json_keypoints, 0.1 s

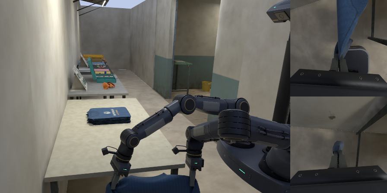R 744 -39 70, 34 10 -93, 18 -98 -4, 3. L 392 10 70, 9 23 -97, -21 -95 -25, 3. Base. Camera 839 832 706, -24 -94 -26, -97 24 4
{"right": {"points": [702.8, -51.3, 181.7, 742.0, -27.9, 70.1, 745.9, -50.1, 69.1]}, "left": {"points": [381.8, -18.4, 186.2, 390.1, -1.2, 67.2, 394.9, 20.2, 72.7]}, "base": [0.0, 0.0, 0.000]}

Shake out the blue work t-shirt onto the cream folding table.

{"right": {"points": [701.9, -51.6, 180.9, 742.0, -28.8, 69.6, 745.4, -48.5, 68.6]}, "left": {"points": [382.2, -18.6, 186.0, 390.9, -0.2, 67.3, 395.2, 18.8, 72.3]}, "base": [0.1, 0.2, 0.000]}
